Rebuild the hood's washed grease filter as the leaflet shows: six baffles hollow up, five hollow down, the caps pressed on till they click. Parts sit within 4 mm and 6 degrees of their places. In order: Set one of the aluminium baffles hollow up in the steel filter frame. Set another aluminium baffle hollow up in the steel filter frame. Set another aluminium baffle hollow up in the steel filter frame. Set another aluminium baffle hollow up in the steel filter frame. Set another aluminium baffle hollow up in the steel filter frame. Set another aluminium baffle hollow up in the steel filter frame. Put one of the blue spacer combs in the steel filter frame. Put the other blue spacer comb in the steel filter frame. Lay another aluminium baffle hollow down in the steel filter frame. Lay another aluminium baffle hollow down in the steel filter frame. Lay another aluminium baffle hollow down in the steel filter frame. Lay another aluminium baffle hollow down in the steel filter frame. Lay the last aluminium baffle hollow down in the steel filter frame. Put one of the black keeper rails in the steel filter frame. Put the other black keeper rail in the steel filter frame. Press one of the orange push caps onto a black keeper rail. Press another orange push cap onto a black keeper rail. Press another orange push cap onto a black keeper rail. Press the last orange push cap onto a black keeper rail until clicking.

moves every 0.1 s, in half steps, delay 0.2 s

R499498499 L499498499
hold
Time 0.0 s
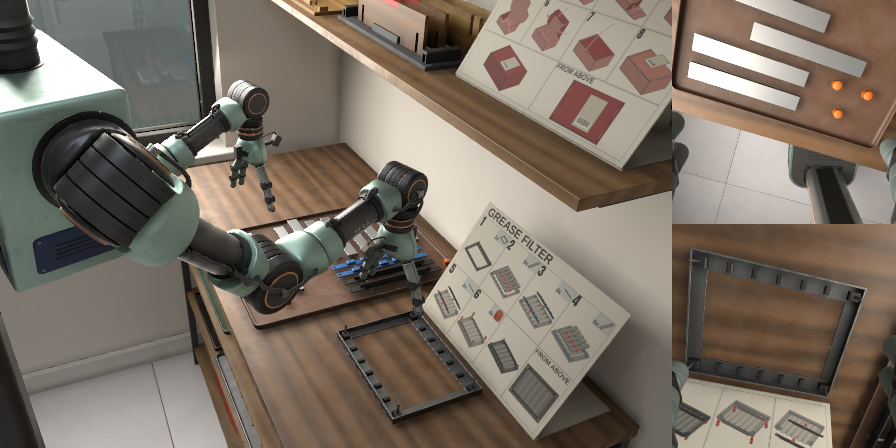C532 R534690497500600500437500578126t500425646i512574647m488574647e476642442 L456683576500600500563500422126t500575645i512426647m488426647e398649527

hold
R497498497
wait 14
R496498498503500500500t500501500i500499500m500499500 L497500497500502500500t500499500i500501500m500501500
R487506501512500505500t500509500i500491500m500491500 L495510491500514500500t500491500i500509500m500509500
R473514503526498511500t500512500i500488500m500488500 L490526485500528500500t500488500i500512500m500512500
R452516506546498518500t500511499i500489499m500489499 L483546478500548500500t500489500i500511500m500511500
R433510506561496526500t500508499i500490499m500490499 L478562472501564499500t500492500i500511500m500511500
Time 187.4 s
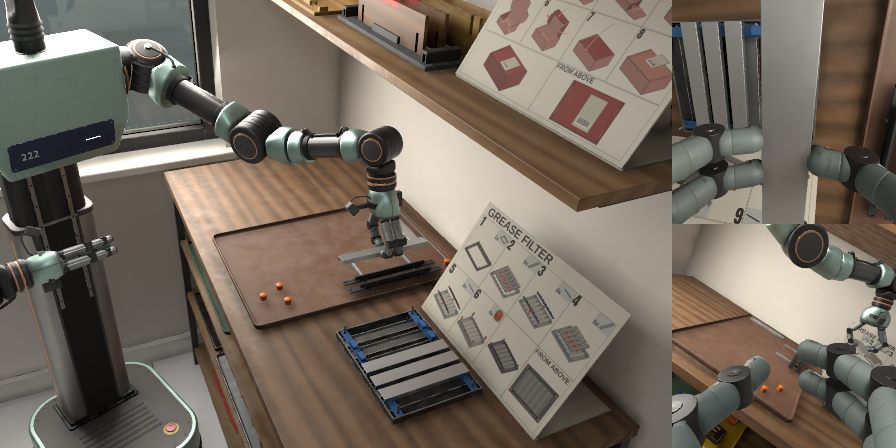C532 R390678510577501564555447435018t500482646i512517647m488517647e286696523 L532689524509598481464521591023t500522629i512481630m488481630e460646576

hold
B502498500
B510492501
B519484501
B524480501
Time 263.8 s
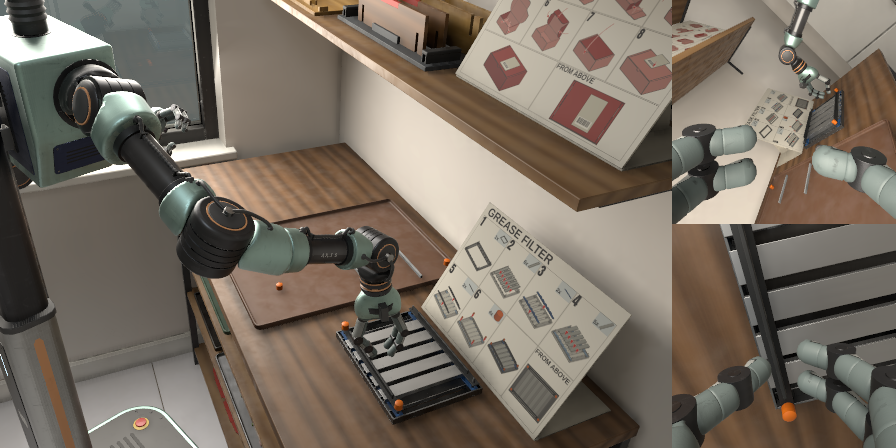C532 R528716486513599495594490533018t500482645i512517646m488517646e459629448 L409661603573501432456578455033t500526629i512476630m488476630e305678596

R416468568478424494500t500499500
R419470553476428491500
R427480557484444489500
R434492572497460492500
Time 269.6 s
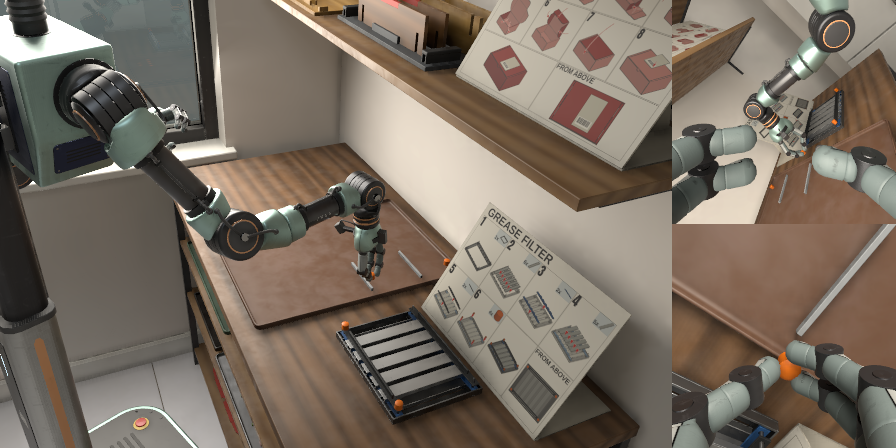C532 R531723551511599504545491589004t500489645i512509646m488512646e457664506 L409661604573501432457578455033t500526629i512476630m488476630e304678596

R557504435506524505500
R535506454505518504500
R517506472502510503500
R504504489500504500500t500511495i500492497
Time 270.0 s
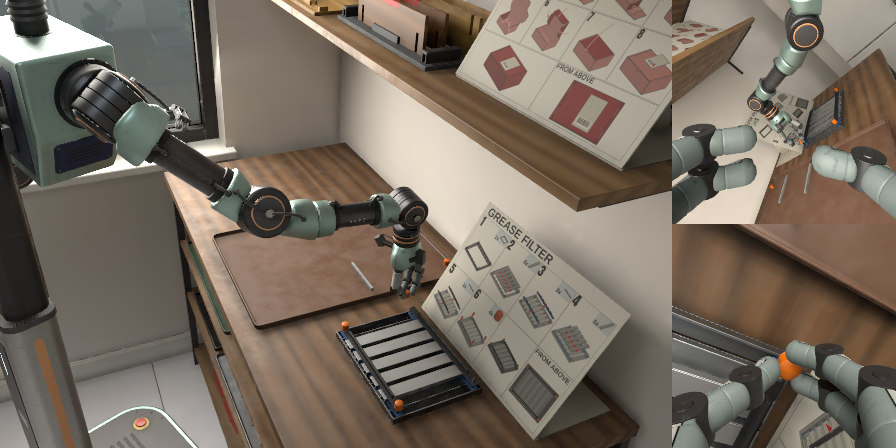C532 R548724536507600507561490578004t500489645i512509646m488512646e470651506 L409661603573502432456578455033t500526629i512476630m488476630e304678596

Rt500508497i500495498m500492497
hold
hold
hold
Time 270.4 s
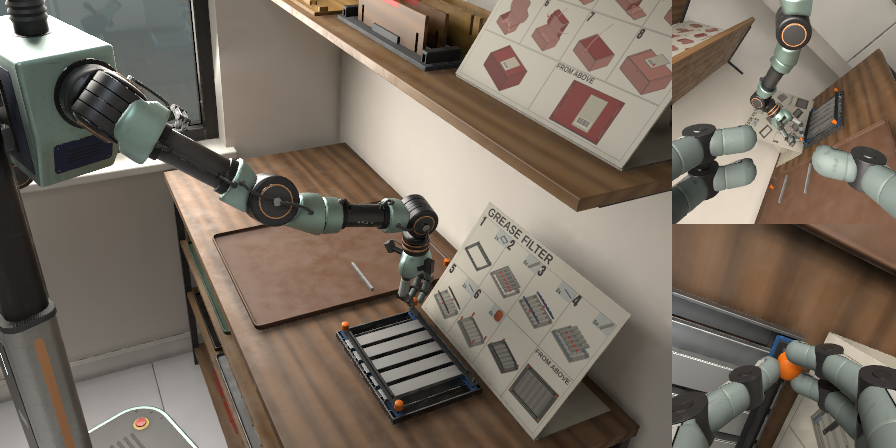C532 R551726533506600508565490575005t500489645i512510646m488512646e473647508 L409661604573501432456578455033t500526629i512476630m488476630e304678596

hold
R496496501
hold
hold
hold
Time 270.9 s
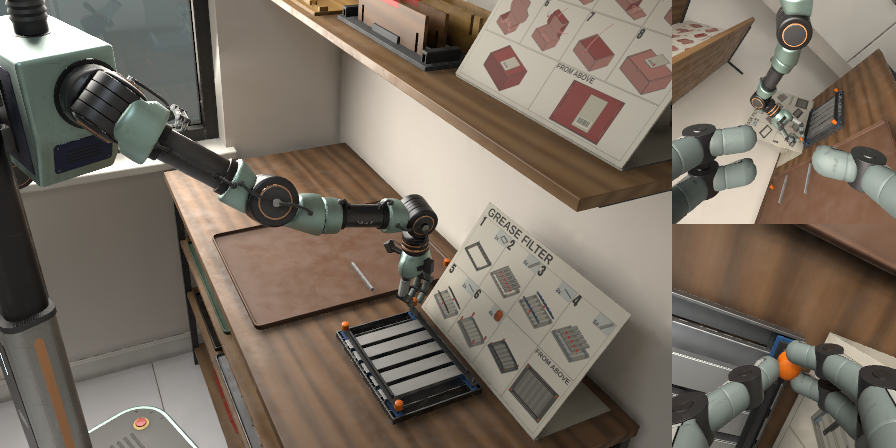C532 R551726533507600507565490575005t500489645i512510646m488512646e473647508 L409661603573501432456578455033t500526629i512476630m488476630e304678596

R497494500 L497502500
Re500510497 L497510500e503510500
Re498524491 L497518500e501522502
Re499534488 L497526500e501530502
Re499536488 L497530500e501534502
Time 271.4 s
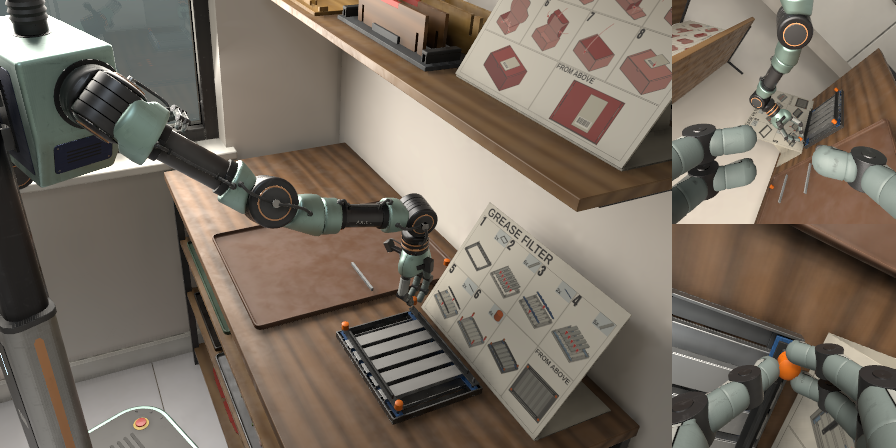C532 R551725533507599508565490575005t500489645i512510646m488512646e472648507 L409662603573501432457578455033t500526629i512476630m488476630e304679596

Re500538487 L497534500e501538502
Re502538489 L497536500e501540502
Re502536489 L497538500e501540502
Re504534492 L497536500e501538502
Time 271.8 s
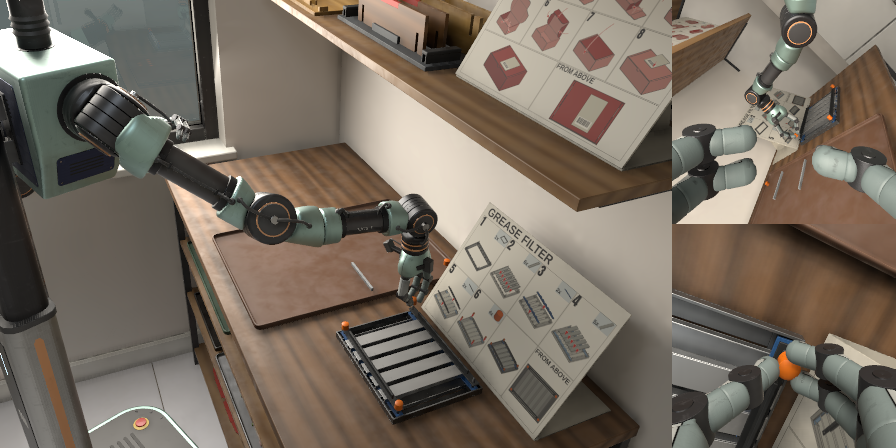C532 R551725533507599507565490575005t500489645i512510646m488512646e472656504 L409668603573501432456578455033t500526629i512476630m488476630e304686596

Re504528495 L497530500e501532502
R497498500e503522498 L497524500e501526502
Re503514500 L497514500e501518502
L497506500
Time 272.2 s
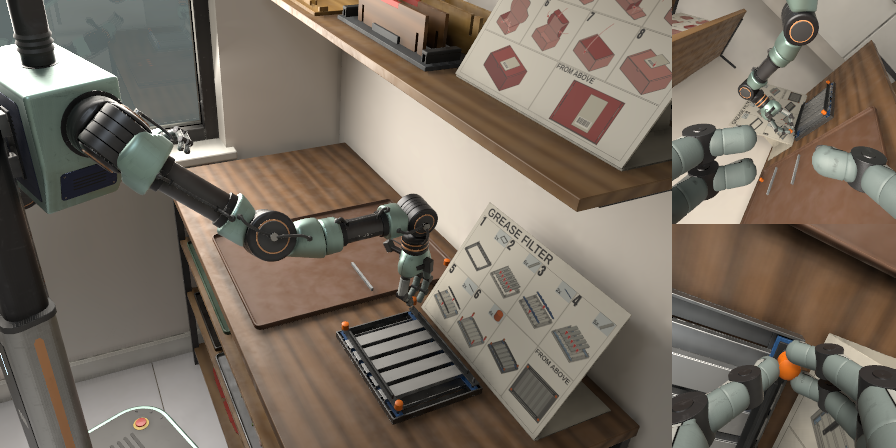C532 R551725533507599507565490575005t500489645i512510646m488512646e472664501 L409676603573501432456578455033t500526629i512476630m488476630e304694596

hold
hold
hold
R497498500498500501500
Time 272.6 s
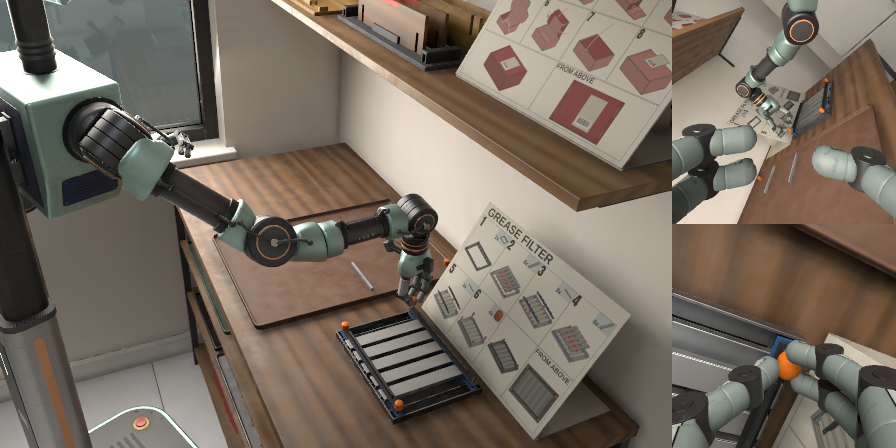C532 R551725533507600507565490575005t500489645i512510646m488512646e472666501 L409678603573501432457578455033t500526629i512476630m488476630e305696596

R498500501497500502500
R498500501492500503500
R498500501492500503500
R500500500491500502500
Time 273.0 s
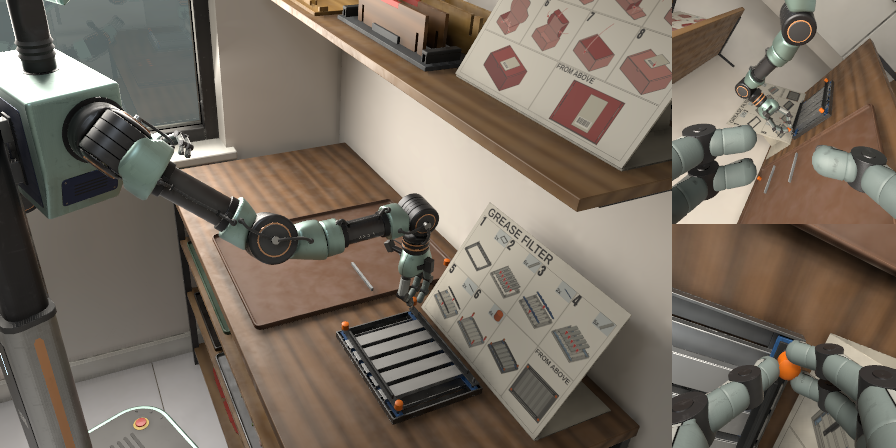C532 R551726533505600506565492575005t500489645i512510646m488512646e473665502 L409678603573501432456578455033t500526629i512476630m488476630e305696596

R497502500491500502500
R498502501492500503500
R497504500
R498508501497500500500
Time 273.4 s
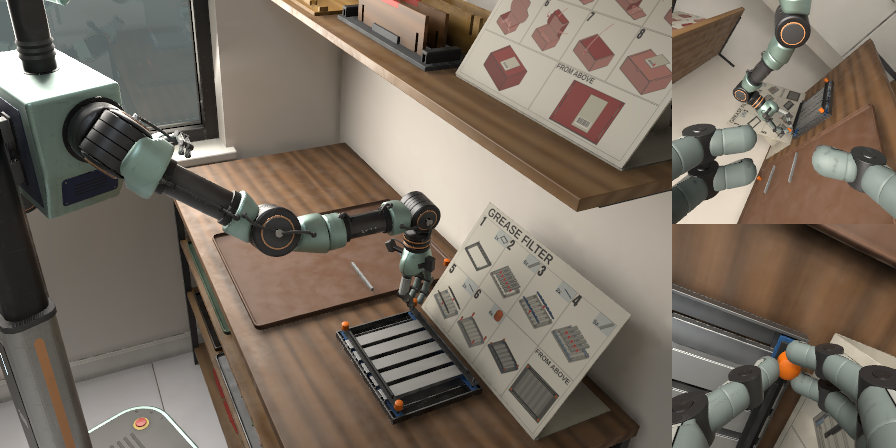C532 R551727533503600499565499576005t500489645i512510646m488512646e474663508 L409678603573501432456578455033t500526629i512476630m488476630e305696596

R497516500
R497516500
R497514500500500500500
R497512500t500510496m500491497
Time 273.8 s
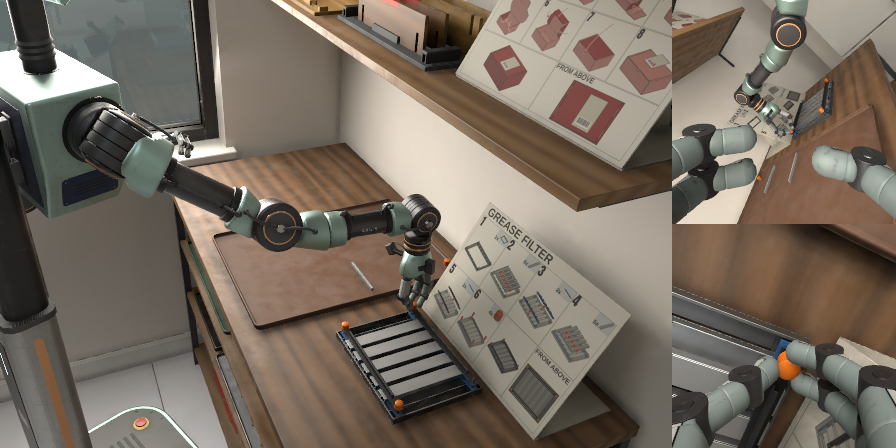C532 R551729533503600498565500576005t500489645i512510646m488512646e474662509 L409678603573501432456578455033t500526629i512476630m488476630e305696596

R497514500t500511495i500494498m500491496
Rt500512494i500493498m500490496
Rt500513494m500489496
Rm500490496
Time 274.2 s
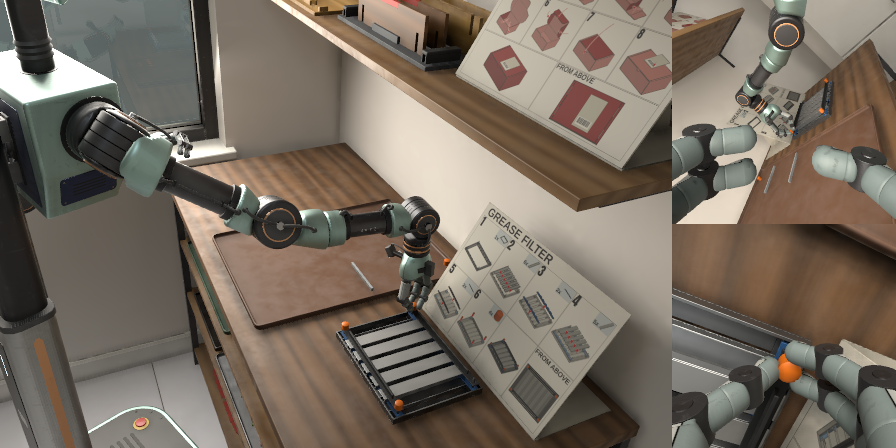C532 R551730533503600498565500576004t500489645i512509645m488511646e475661510 L408678604573501432457578455033t500526629i512476630m488476630e305696596

hold
Rt500509496i500495498m500492497
R499504498t500503499i500498499m500497499
R497502500t500499500i500501500m500501500
R497498500t500498500i500502500m500502500
R496494498t500497500i500504500m500503500
R496492498t500497500i500505500m500504500
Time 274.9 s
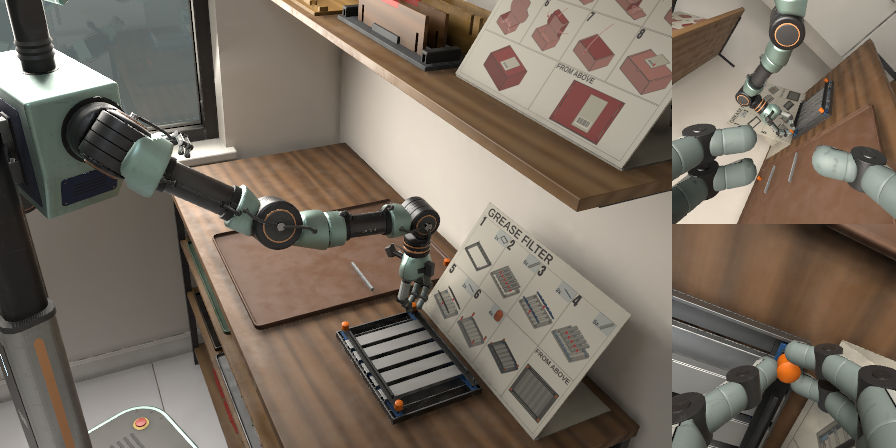C532 R551730533503600498565500576006t500487645i512509646m488512646e475662510 L409678604573501432457578455033t500526629i512476630m488476630e305696596

R496490498m500504500
R497480500i500503500
R500468497502506499500t500498500i500503500m500501500
R514442495505522494500i500503501
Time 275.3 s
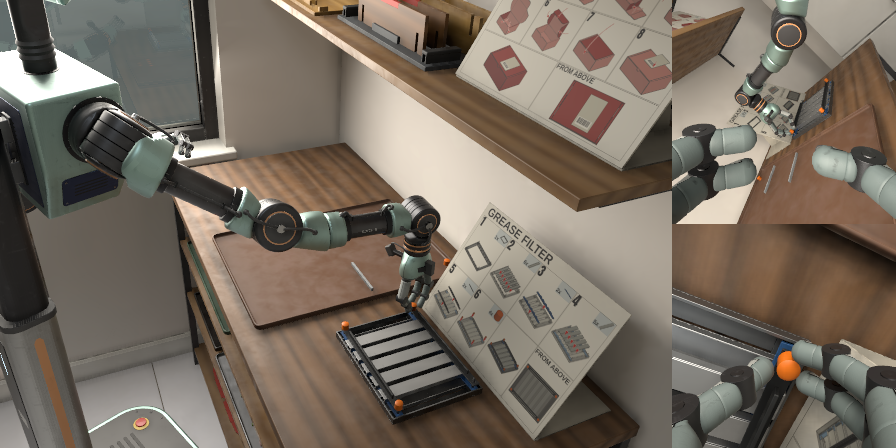C532 R551729533502600498565500576014t500484645i512514646m488516646e474662509 L409678604573501432456578455033t500526629i512476630m488476630e305696596

R527418492508542487500t500498500m500500501
R543402491512564483500m500501501
R550398487518580481500
R552394486524586479500i500501500
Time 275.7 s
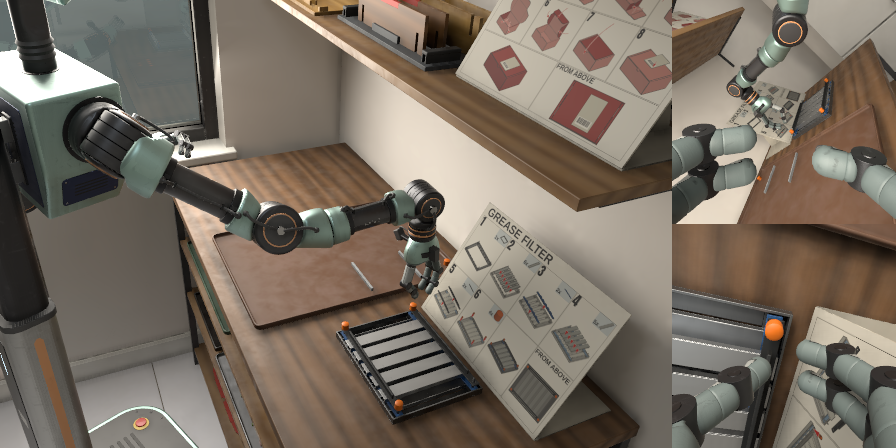C532 R556716532509600500580493560018t500482645i512517646m488517646e475661506 L409678603573501432456578455033t500526629i512476630m488476630e304696596

R549390486527588480500
R541392485531584482500
R535394484531580482500
R525412486526564485500
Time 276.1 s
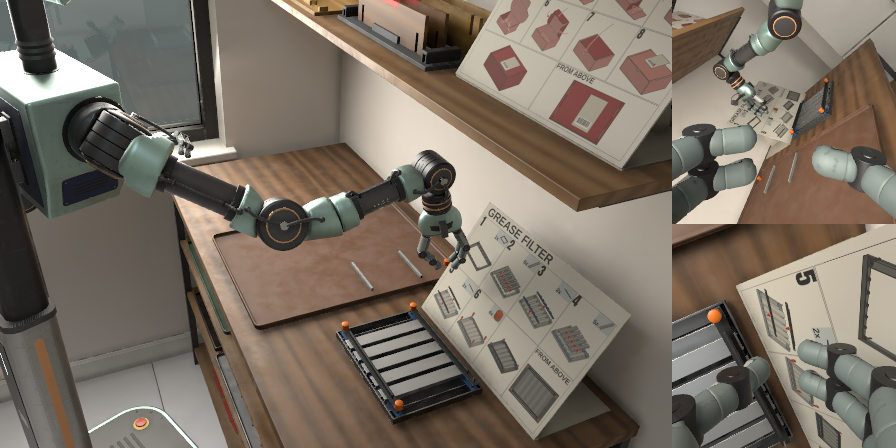C532 R567694530525597507597475501019t500482645i512517646m488517647e478656501 L409678603573501432456578455033t500526629i512476630m488476630e304696596

R516438491521546492500
R505470496512522496500
hold
hold
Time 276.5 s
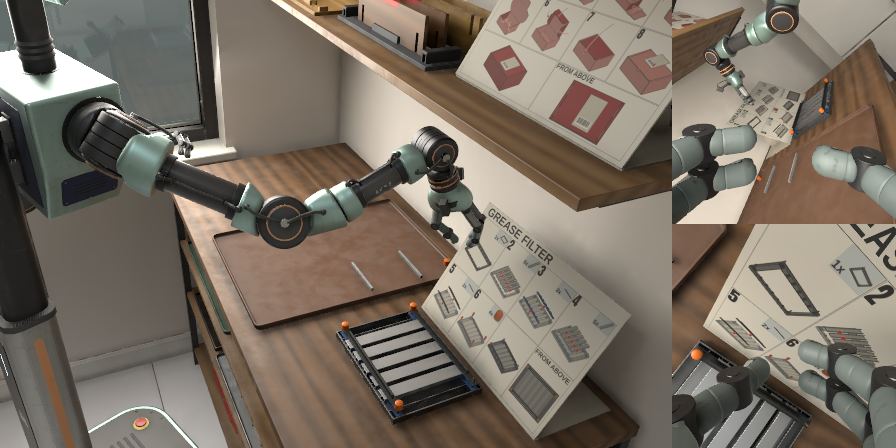C532 R573678527537592511585471457019t500482645i512518646m488517647e480652496 L409678603573501432456578455033t500526629i512476630m488476630e305696596

R497498500
B500500501
B498497506
B493493515
B488487526
